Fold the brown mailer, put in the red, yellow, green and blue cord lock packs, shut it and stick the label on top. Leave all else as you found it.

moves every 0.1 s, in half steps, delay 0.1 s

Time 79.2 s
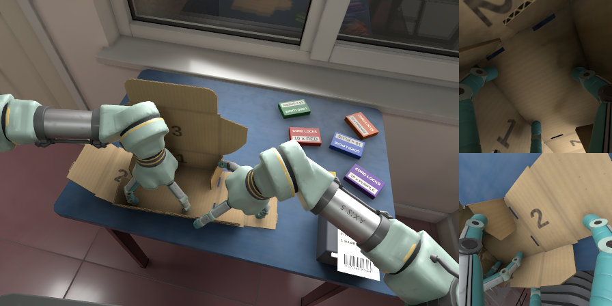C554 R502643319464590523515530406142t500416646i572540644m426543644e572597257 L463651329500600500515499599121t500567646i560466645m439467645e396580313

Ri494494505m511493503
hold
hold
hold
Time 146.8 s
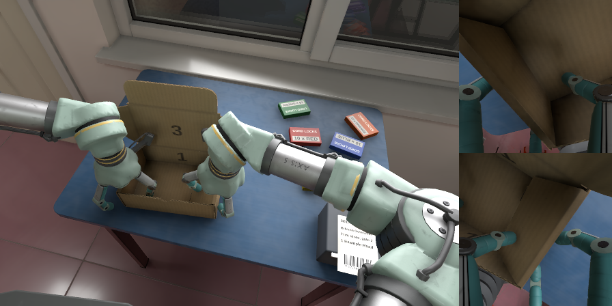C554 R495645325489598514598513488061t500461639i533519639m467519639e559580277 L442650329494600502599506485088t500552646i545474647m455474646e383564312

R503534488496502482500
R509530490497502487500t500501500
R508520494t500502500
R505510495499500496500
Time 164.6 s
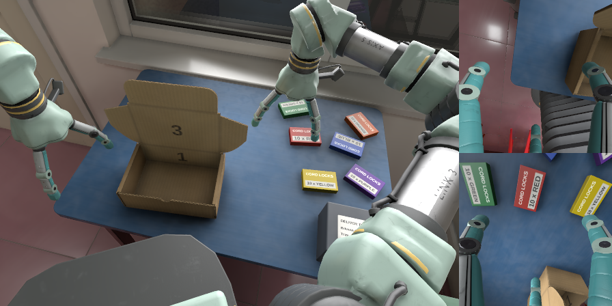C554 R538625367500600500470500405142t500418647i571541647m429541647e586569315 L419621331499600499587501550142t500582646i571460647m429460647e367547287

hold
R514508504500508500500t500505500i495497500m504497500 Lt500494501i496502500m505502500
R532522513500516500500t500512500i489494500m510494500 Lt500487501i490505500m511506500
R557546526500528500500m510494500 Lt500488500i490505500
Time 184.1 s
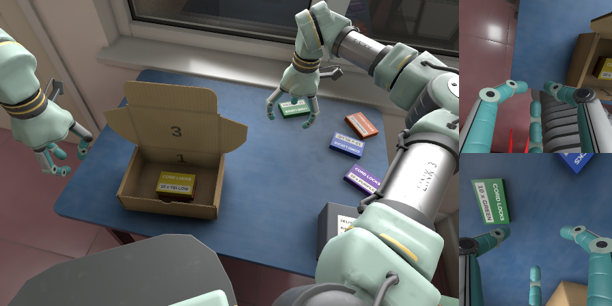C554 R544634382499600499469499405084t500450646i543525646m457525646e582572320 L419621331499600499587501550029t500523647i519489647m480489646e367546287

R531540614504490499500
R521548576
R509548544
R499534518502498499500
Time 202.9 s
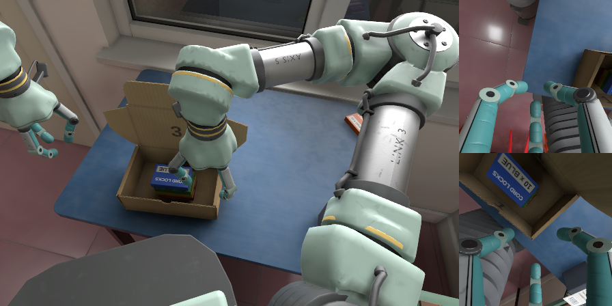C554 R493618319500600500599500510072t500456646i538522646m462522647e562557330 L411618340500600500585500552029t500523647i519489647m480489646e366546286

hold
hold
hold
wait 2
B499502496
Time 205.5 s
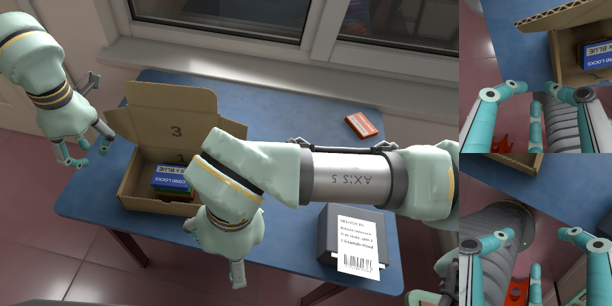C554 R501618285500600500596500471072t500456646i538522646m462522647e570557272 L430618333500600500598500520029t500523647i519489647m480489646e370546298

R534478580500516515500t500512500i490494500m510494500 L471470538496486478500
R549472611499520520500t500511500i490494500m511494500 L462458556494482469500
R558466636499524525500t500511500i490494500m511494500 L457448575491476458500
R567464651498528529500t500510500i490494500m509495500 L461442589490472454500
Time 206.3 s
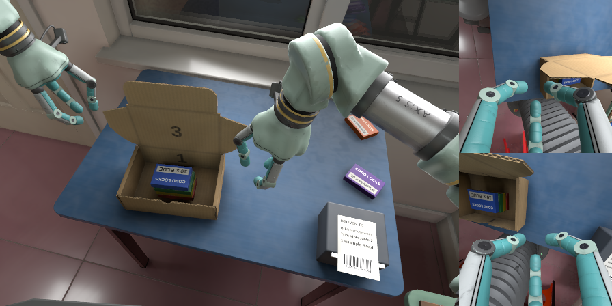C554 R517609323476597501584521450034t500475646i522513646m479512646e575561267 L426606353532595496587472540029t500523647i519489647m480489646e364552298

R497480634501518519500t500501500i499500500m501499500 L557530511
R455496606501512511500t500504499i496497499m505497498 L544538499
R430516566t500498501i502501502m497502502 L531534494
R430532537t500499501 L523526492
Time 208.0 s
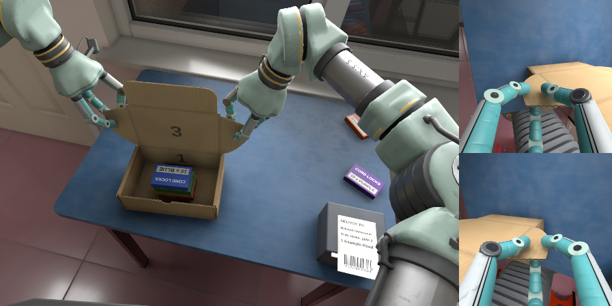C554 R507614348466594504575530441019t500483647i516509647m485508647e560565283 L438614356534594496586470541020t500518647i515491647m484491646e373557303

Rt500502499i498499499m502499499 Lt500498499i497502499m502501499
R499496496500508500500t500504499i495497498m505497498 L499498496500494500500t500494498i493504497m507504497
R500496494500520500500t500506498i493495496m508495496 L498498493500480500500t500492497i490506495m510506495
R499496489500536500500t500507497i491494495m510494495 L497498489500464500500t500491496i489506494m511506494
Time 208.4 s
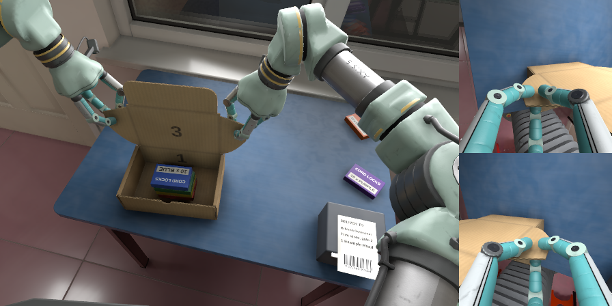C554 R507614348466594504574530440009t500487645i511506644m490506644e560565283 L438614356534594497586471542006t500512644i509495644m490494644e373557303

R499498487500550500500t500496502i504503503m495503503 L497496487501450498500t500506503i507495504m495497504
R498496485500558500500t500493503i506506504m493504503 L496496482501442498500t500509504i509492505m493496504
R496496482500564500500t500492504i507507505m492505504 L497496481501436498500t500509504i510491505m493495504
R493498479500574500500t500498501i505505503m496502501 L500498477500426500500t500503501i505495502m496498501
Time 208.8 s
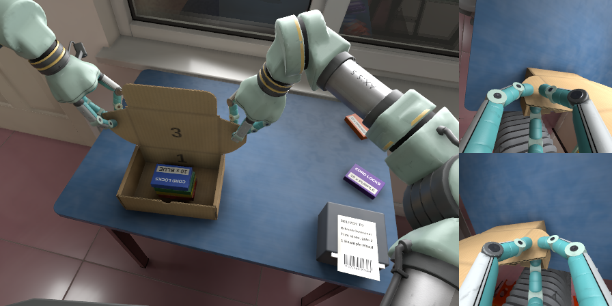C554 R507614346469594514553529420017t500483647i514508647m486508647e565567279 L438614354534594507569470566018t500517647i515492647m486492647e367556300

R489498472500588500500i502503501m499500500 L502498471500412500500t500499500m500499500
R484498467500600500500m501499499 L508496465500400500500m501501499
R476496465502608501500i499501500 L513496460500394500500i499500500
R472496465502610501500i498501499m502498499 L522496458500390500500i497500499m501502499
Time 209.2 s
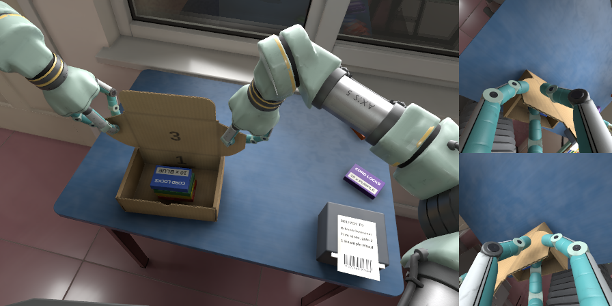C554 R506614343478594526515529406020t500483647i518509648m485510647e567567277 L438614350527594521535470589021t500516647i519491648m485490647e364554298

R465496470502612501500i495501499 L527496462501388498500i495500499
R461496475499610502500i493501498 L532496467501390498500i493499498m501504499
R458496480499606502500i492501498m501497499 L533496472501394498500i492499498e584466512
R461496485500598500500i491501498m501497500 L533498476500402500500i492499498m501502500
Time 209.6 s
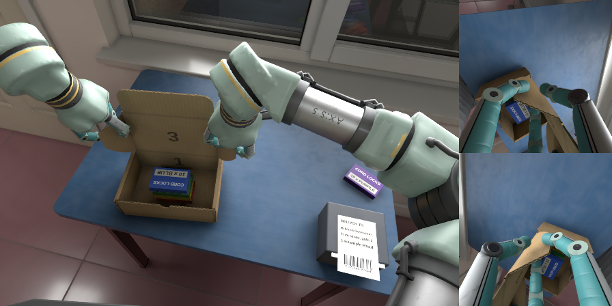C554 R502614338497594534459530414020t500483647i519508648m486509647e564565279 L441614345511594533479470593019t500516647i518492648m486492646e369548299

R463496490500586500500i492501498m501497500 L531498484500412500500i493499498m500500501
R471496494500570500500i493501498 L528498487500428500500i493499498
R476496498500554500500 L521496491500446500500i494499498m500499500
R484496498500536500500i495500498 L514496493500464500500
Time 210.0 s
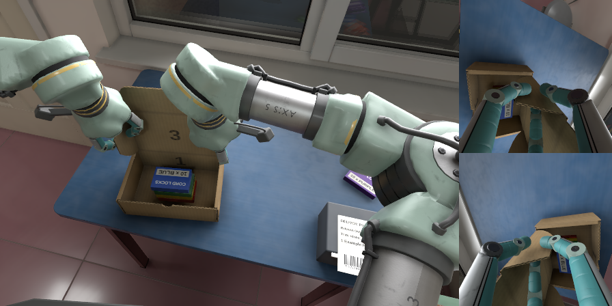C554 R497614337512594532425530441016t500483647i513509647m486507647e554562286 L446614343495594534440470574016t500516647i514492647m486493647e382544300

Rm500501500
hold
Ri498501499m499502500 Li497498499
hold
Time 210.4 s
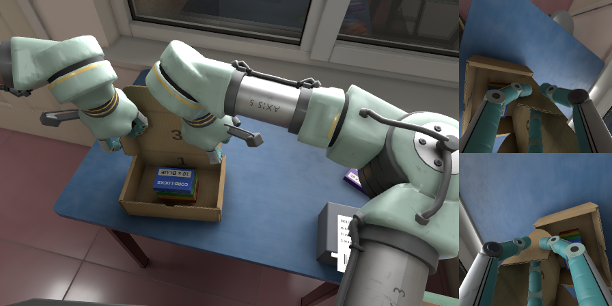C554 R496614337516594531418530451015t500483647i512508646m487507647e550561288 L447614342491594534432470566015t500516647i512492646m486492647e387543301

Li498498499
Rt500504500i496498500m504498500 Lt500495500i496501500m504502500
R498498493500490500500t500505500i497498500 L498498493500508500500i497502501
R499498489500482500500t500505500i497497500m505497500 L497498489500518500500t500494500m502501500
R501498488500472500500t500505500i496498500m505497500 L495498488500528500500t500494500i495503500m500500499
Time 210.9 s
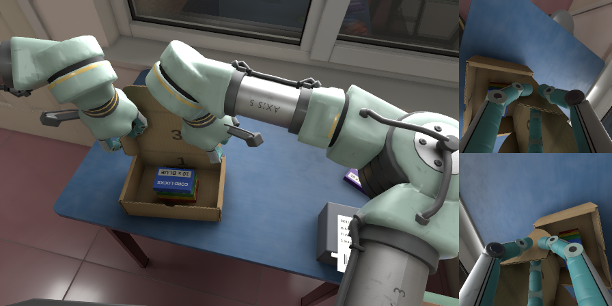C554 R496614337514594531420530448009t500488647i511505647m489506647e551561288 L447614342492594534434470569010t500511647i512494647m488493647e386543300

R501498488500466500500t500505500i495498500m505497500 L494498490500534500500t500494499i494503499
R500498492500462500500t500505500i494498500m501500500 L496498493501538498500t500495500i493502499
R500500494500464500500t500500499i493498499m500500499 L496498493501536498500t500499499i496501498m501501499
R499500496500474500500t500505497i493498496m508496496 L497498495501528498500t500495497i491504495m507504497
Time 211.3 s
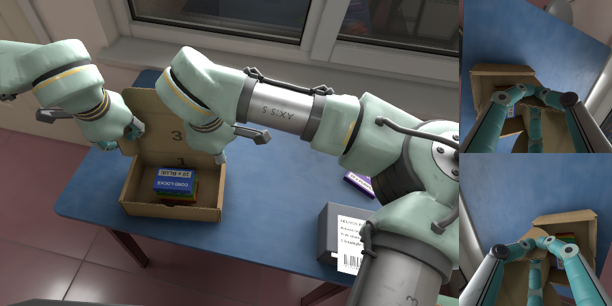C554 R496614335509594533430530435004t500491648i509504648m490505648e554562286 L446614341498594535446470579005t500506647i509496648m487493646e382543300

Rt500510494i488495492m516491491 Lt500493496i489505493m509505496
Rt500515492i485493489m521489487
Ri483492488 Lt500492496i488505493m509505495
Rt500515491i482491487m521488485 Lt500491495i487506492m510506494
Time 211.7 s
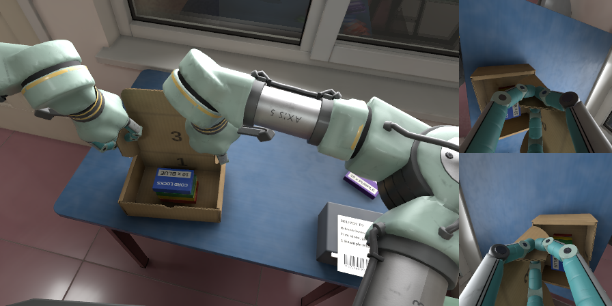C554 R496614335506594534436530429000t500492646i506502646m492505647e556563285 L446614341502594535454470584001t500506646i508497647m490494645e379544300

Lt500489494i485508491m512507493
R499496498m521488486 Lt500488493i483509489m513508492
R498500491504498501500 L498502491502500499500t500486492i481510487m516510490
R498510479507496504500 L498510479505504495500
R497518466511492507500 L495520465509506490500
R497526456512492509500 L491528456510508486500t500488493i483509489m514509492
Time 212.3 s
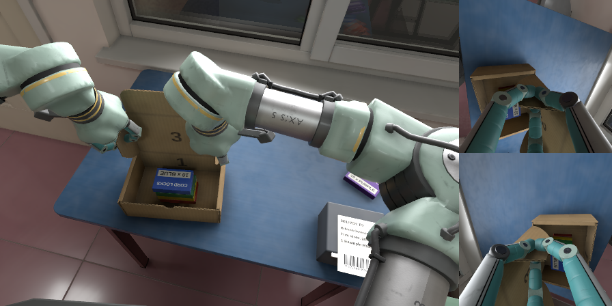C554 R496615334505593535436530429000t500492646i506502646m492505647e557563285 L446615340503593536454470583000t500505646i507497646m491494645e378544300

R498534454513492514500 L489536456509508484500t500486492i481510487m515510490
R497538458514492518500 L488540459508506479500
R498540462513494522500e547554465 L489542464506504477500
R500538469510496525500 L491542471505502472500
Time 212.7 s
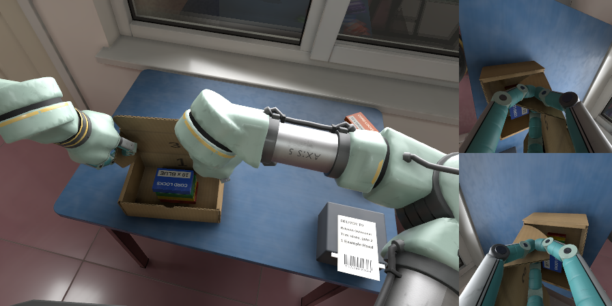C554 R496619328498591542437531429000t500493646i506502645m492505647e563569281 L445619333512591541455469583000t500505646i507497646m491494645e371548299

R501534475507500527500 L492540477502502471500
R499532481505500526500 L490536483499500473500
R499522487504500522500 L491528489500500477500
Rt500509495i488495492m515490490
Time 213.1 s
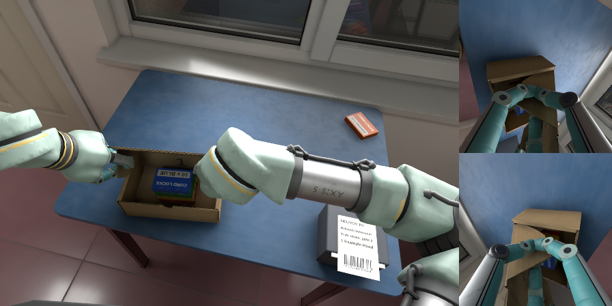C554 R495625324485587547434526430000t500493645i507501645m492505647e571578274 L445624329526587543452473583000t500505646i507498646m491494645e361557298

R499504496t500510495i487495492m516489489
Rt500512494i485494490m518488487
Rt500509496i487496493m515490490
Rt500510495i486495492m516489489
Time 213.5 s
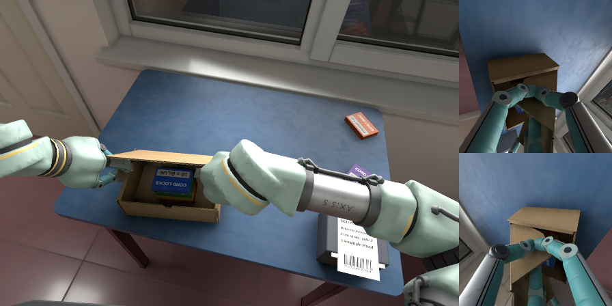C554 R495626323479585548433524430000t500493646i507501645m492505647e573581272 L445625329531584544450476583000t500505646i507498646m491493645e358561298

Rt500512494i484494491m518488488 L498498499500500500500
Ri484494490
hold
hold
L499498498500500500500
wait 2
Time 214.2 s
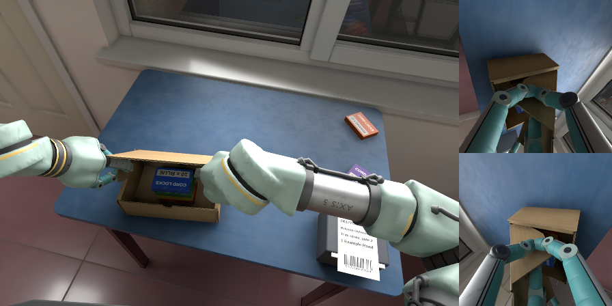C554 R495626323479585548433523430000t500493646i507501645m492505648e573581272 L445625329531584544450475583000t500505646i507498646m491493646e358561298

Rt500511493i485495490 Lt500488492i481508487
Rt500510493 Li483507488
Rt500512492i483494489m520487486 Lt500495496i492503495m508505495
Rt500513492i482493488m521487485 Lt500502500i502498500m500500501
Rt500513493 Lt500504500i503497501m499499500
Rt500514493 Lt500505500i504496501m498499500
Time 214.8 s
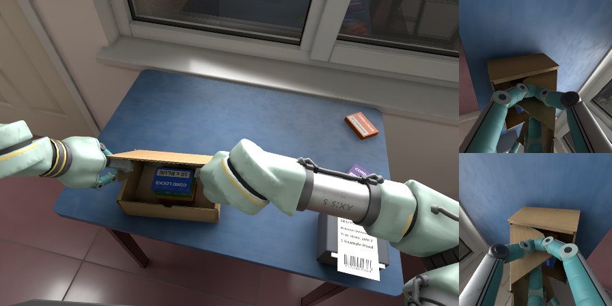C554 R495626323479585548433523430000t500493645i507501645m492505647e573581272 L445625329531584544450475583002t500506645i508497646m490493646e358561298

Lt500505500i504497500m497498499
Lt500511501i508494500m492496500
Lt500518501i514491500m483491500
Lt500523501i519488501m478489501
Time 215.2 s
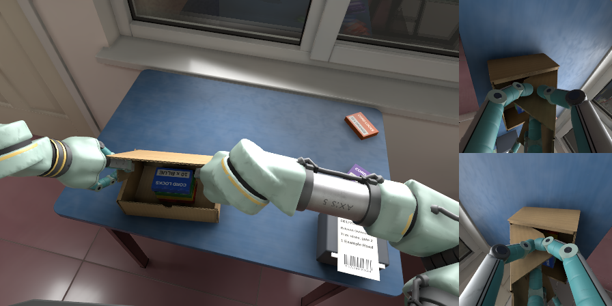C554 R495626323479585548433523430000t500493646i507501645m492505647e573581272 L445625329531584544450475583018t500516646i515492646m485490646e358561298

Lt500523500i519488500m479488500
Lt500515500m486492500
Lt500507500
hold
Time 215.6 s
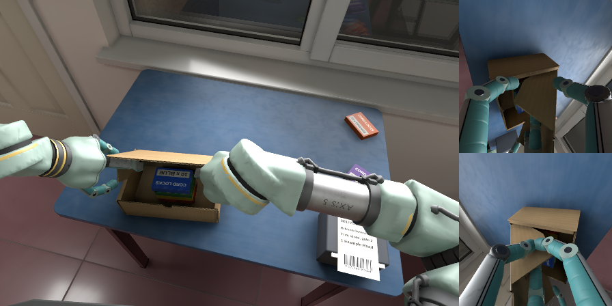C554 R495626323479585548433523430000t500493646i507501645m492505647e573581272 L445625329531584544450475583067t500541646i534480647m462478646e358561298

Li501500500
hold
L499494489498500499500
L495490474496498499500
L483480462492496500500
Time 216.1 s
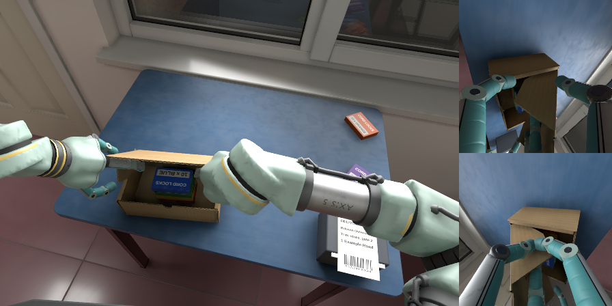C554 R495626323479585548433523430000t500493646i507501645m492505647e573581272 L445625328531585543450475583070t500542647i536479647m461477646e358561298

L466470458487494501500m501501500
L443454472476488504500m503502500
L419440493461478508500
L420416520449468513500
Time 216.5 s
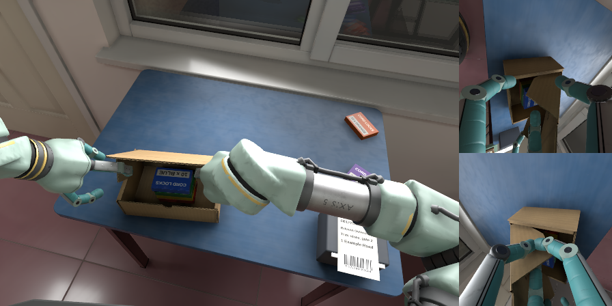C554 R495626323479585548433523430000t500493646i507501645m492505647e573581272 L439621323528588538447482583069t500542647i536479647m462478646e354558295

L438394537440460521500
L484378550443458528500m501501500
L530374556447460533500
L581400547461466529500
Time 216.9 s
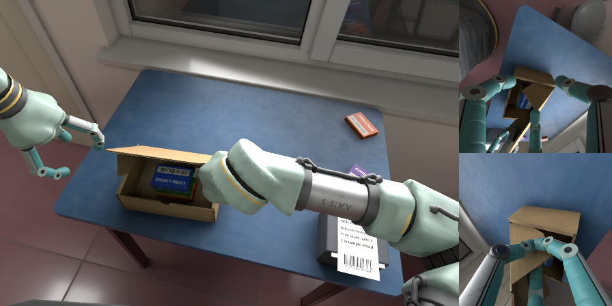C554 R495626323480585548433524430000t500493646i507501645m492505647e573581272 L430603329510599510429500571067t500542647i536479647m464479646e361543293

L620440533478472521500
L638480517491478510500
L639504509497482503500
L620514501500488500500
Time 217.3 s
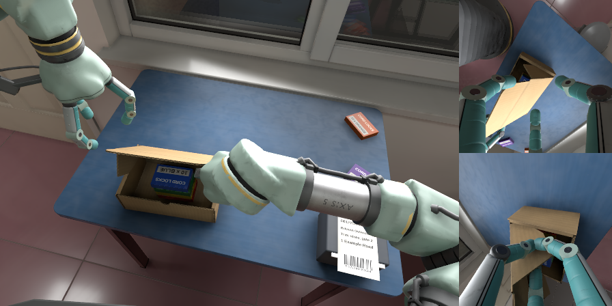C554 R495626323479585548433523430000t500494646i507501645m492506648e573581272 L447596333500600500421500561067t500542647i536479647m464479646e383537297

L597514493
L576514487
L562514486
L554512486
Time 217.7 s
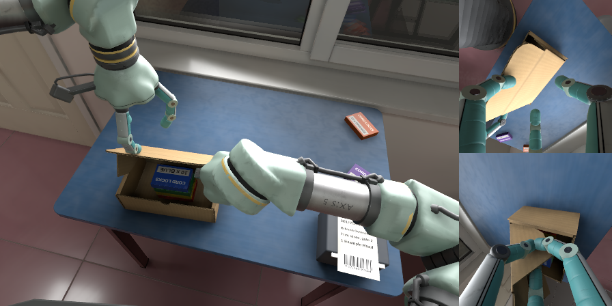C554 R495626323479585548433523430000t500494646i507501645m492506648e573581272 L463599333500600500419500558067t500542647i536479647m464479646e400539299

L547510488
L534506489
L519502493500498500500
hold
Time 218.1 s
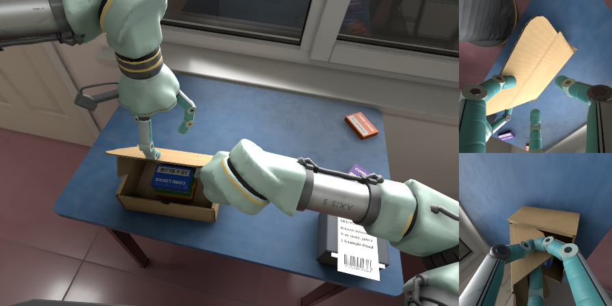C554 R495626323479585548433523430000t500494646i507501645m492506647e573581272 L470600331500600500419500558067t500542647i536480647m464479646e407540300

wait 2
Rt500509495i487495492m515490490
Rt500503499i496498498m505497498
Rt500499500i501500500m499500500
Rt500498500i502501500m498501500
Rt500497499i503501499m497501499
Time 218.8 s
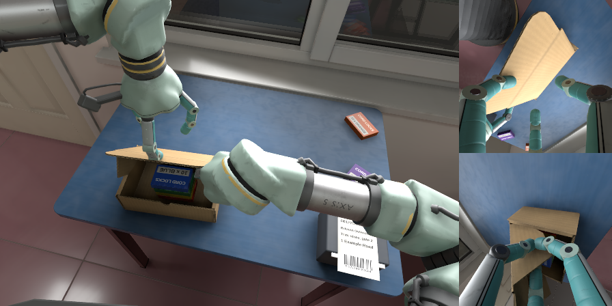C554 R495626323479585548433523430004t500491646i509502646m490507648e573581272 L471600331500600500418500557067t500542647i536480647m464479646e408541299

Rt500496499i504502499m496502499
Rt500487500i511508501m489506499
Rt500483501i514510502m487507500
Ri511509502
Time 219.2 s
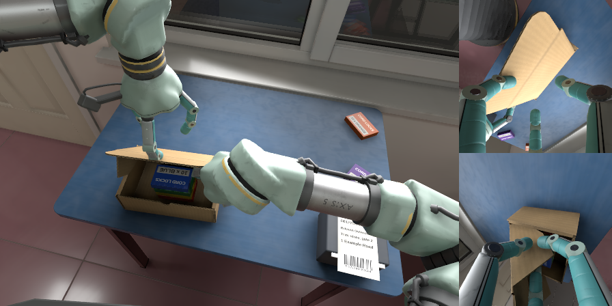C554 R495627323479585548433523430019t500483646i515506645m484510647e573581272 L471600331500600500418500557067t500542647i536480647m464479646e408541299

Rm494503500
hold
Rt500499500
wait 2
R499498498502498501500
R500504492507486506500 Li501499500
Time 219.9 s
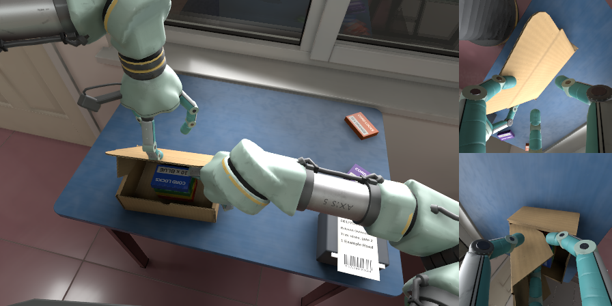C554 R495626323479585548433523430039t500472646i524513647m476514647e573581272 L471600331500600500418500557067t500542647i536480647m464479646e408541299

R502510486512470509500
R506520477521450516500
R507526473527432522500
R510530478531424525500
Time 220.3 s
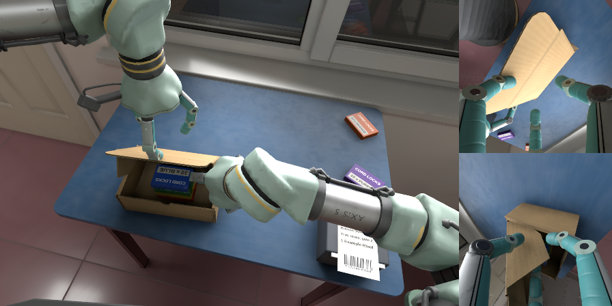C554 R495628322470582549441524423039t500472646i524513647m476514647e578585266 L471600331500600500418500557067t500542647i535479647m464479646e408541299

R511530489532424527500
R512528501531432525500
R511526511529440522500
R508522515524450519500
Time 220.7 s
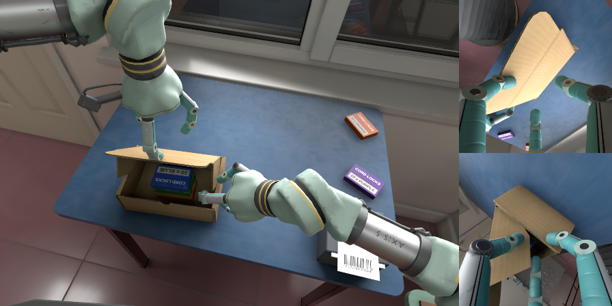C554 R496633319440568542473531409039t500472646i524513647m476514647e586592251 L471600331500600500418500557067t500542647i535479646m464479646e408541299

R504522516519462513500
R501522513512472509500
R497524510507482504500
R496518507
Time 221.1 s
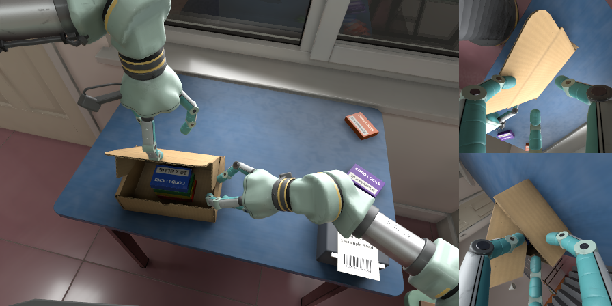C554 R498637321426558533491540409039t500472646i524513647m476514647e587596248 L471600331500600500418500557067t500542647i536479646m464479646e408541299

Rt500499501
R496514501496498499500
Rt500498502
Rt500497502
